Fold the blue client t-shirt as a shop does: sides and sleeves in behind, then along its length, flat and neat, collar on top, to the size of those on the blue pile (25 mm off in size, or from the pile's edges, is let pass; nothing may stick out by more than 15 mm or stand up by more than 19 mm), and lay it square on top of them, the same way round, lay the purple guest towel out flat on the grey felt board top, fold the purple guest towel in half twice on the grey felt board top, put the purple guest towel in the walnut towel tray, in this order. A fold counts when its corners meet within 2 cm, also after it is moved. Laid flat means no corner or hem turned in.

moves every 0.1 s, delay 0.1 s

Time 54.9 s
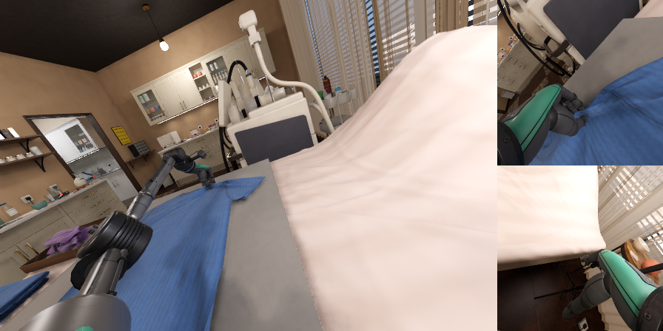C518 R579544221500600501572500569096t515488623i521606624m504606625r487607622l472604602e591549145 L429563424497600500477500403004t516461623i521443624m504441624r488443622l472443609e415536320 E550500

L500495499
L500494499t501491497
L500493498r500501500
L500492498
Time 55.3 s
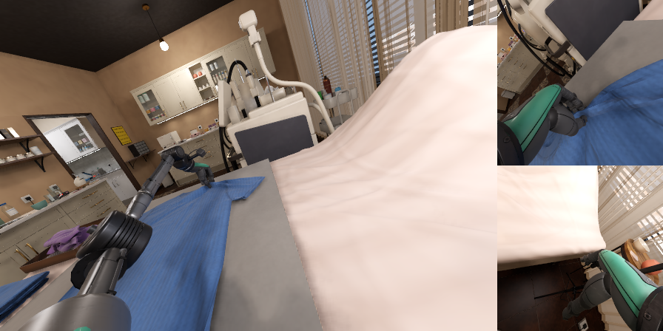C518 R579544221500600500572500569096t515488623i521606624m504606625r487607622l472604602e591549145 L429561423497600500477500403004t516460623i521443624m504441624r488444621l472443609e415535320 E550500

L499491498
L500491498r500501500
L500491498
L500491498
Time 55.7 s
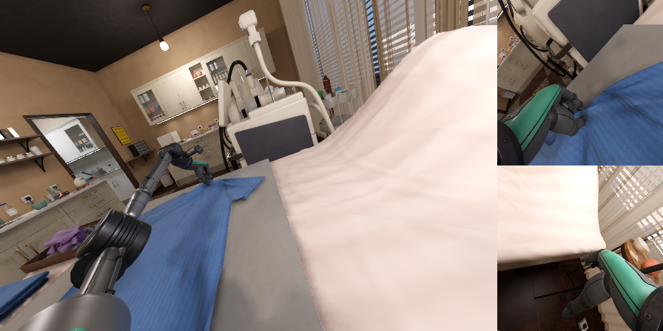C518 R579544221500600500572500569096t515488623i521606624m504606625r487607622l472604602e591549145 L429557422497600500477500403003t516460623i521443624m504441624r488444622l472443609e415535320 E550500

L500492498
L500493499
L500494499
L500496499m500502500
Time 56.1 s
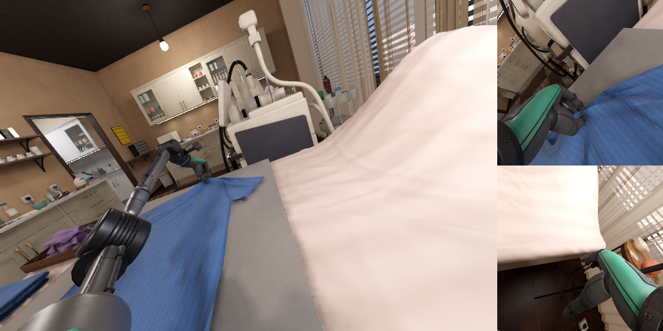C518 R579544221500600500572500569096t515488623i521606624m504606625r487607622l472604602e591549145 L429554422497600500477500403003t516460623i521443624m504441624r488444622l472443609e415534320 E550500

hold
Lt501491497i500506498
Lr500501500l500501500
hold
L500499500m500502499
L500495498501500500500
L499491494502499499500
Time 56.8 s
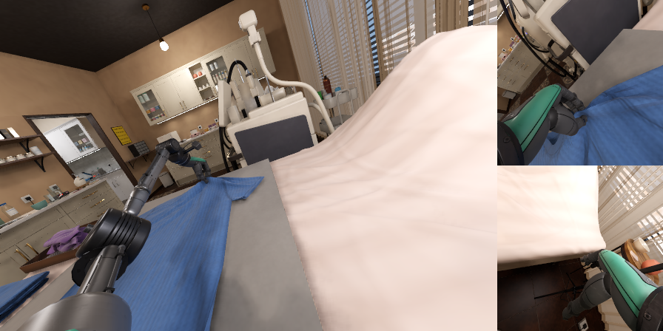C518 R579544221500600500572500569096t515488623i521606624m504606625r487607622l472604602e591549145 L429554422497600500477500403003t516460623i521443624m504441625r488445622l472444609e415534320 E550500

L498485490502498499500
L498481487502498499500
L498478483503498499500
L498476480503497498500
